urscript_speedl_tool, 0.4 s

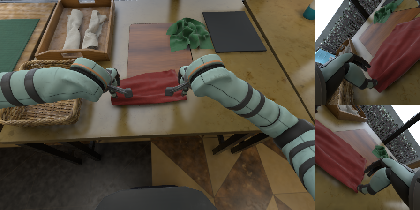R 91 428 306, 0 100 1, -5 -1 100, 37, tips 13 14 104, 18 64 105, 3 64 105. L -133 428 295, 0 100 1, 5 1 -100, 36, tips 13 -15 104, 18 -64 105, 3 -64 105. Base. Head -3 46. Camera 484, 1 88 48, 100 -1 0

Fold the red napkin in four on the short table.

speedl(in_tool([0.000, 0.000, -0.014, 0.04, 0.00, 0.00]), a=5) # right
rq_move(139) # right
set_thumb([0.000, 0.000, 0.000]) # right
set_index([0.000, 0.000, 0.000]) # right
set_middle([0.000, 0.000, 0.000]) # right
speedl(in_tool([0.001, 0.001, -0.013, -0.02, 0.00, 0.00]), a=5) # left
rq_move(139) # left
set_thumb([0.000, 0.000, 0.000]) # left
set_index([0.000, 0.000, 0.000]) # left
set_middle([0.000, 0.000, 0.000]) # left
set_base([0.000, 0.000, 0.000])
set_head([0.00, 0.00])
